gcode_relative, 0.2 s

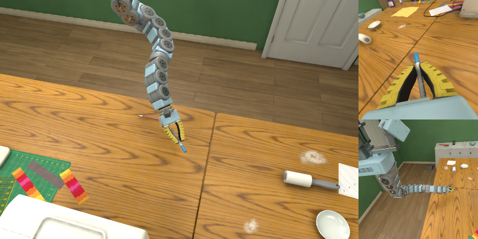R 682 250 91, 73 38 -56, 47 -89 0, 7. Base. Camera 1297 237 1107, -59 1 -81, 2 100 0

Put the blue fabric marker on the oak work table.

G91 G1 X0.0 Y0.0 Z0.0 A0.0 B0.0 C0.0 S1.5
M100 (base) -8.2 -32.9 1.6
